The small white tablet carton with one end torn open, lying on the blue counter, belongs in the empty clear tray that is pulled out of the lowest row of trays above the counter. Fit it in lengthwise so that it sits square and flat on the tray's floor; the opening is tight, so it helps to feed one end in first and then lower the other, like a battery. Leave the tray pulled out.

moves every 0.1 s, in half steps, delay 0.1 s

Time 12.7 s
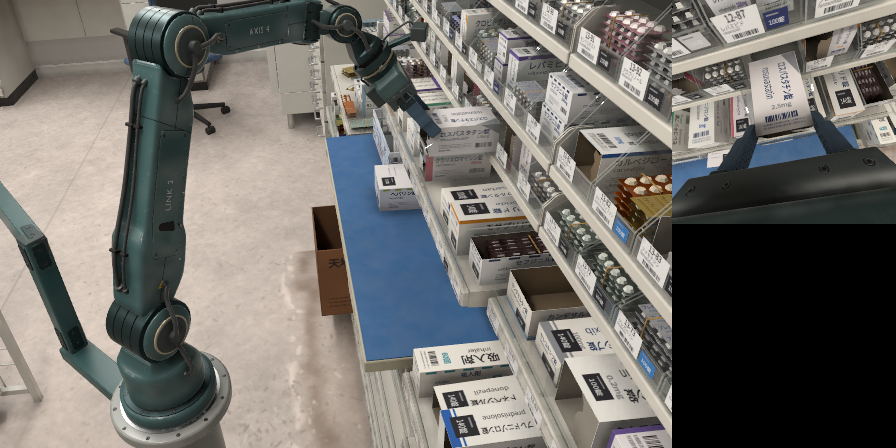C534 R535612483563577505508500400074

hold
hold
R500502500
R500502500500500500513
hold
hold
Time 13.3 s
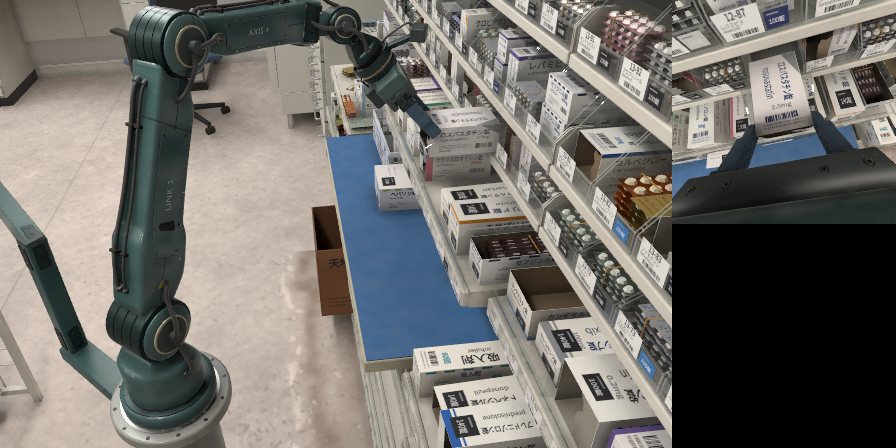C534 R535612483564577505508500400074

hold
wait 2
R498500501
R494494500
R487486499
R479472498
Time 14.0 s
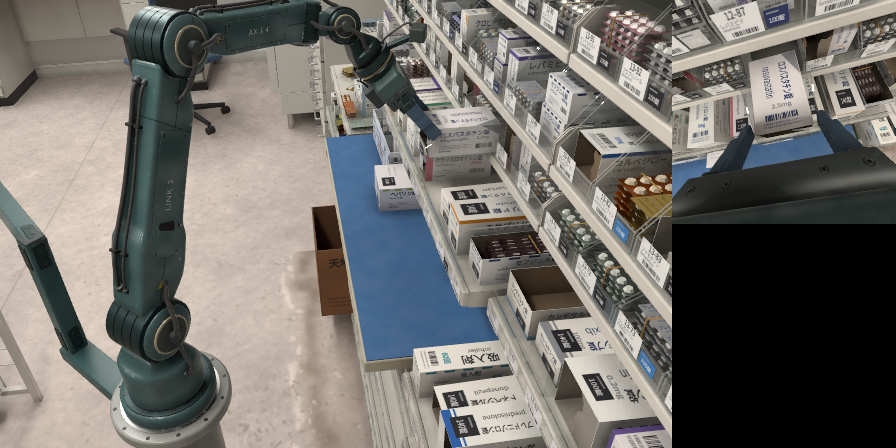C534 R535611483564577505508500400087

R466460497
R453444495
R445434495502498499500
R445434495
R451442495504498499500
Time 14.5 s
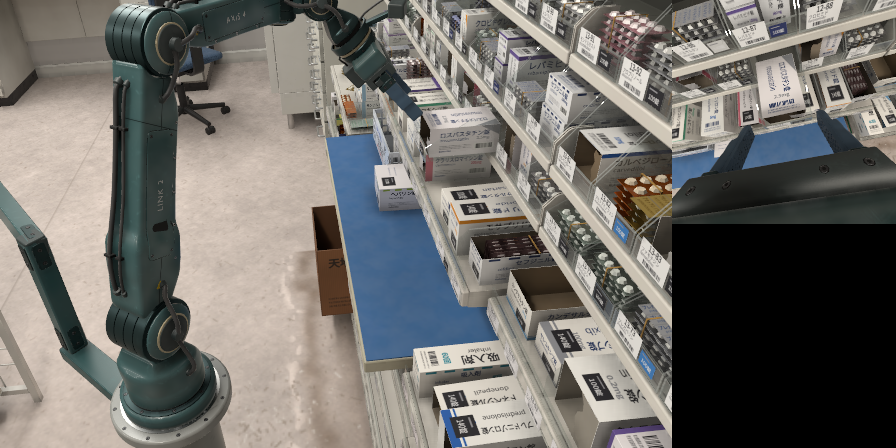C534 R524599482564577506509501400087

R466460499
R479474500502498501500
R492488500
hold
R500500500
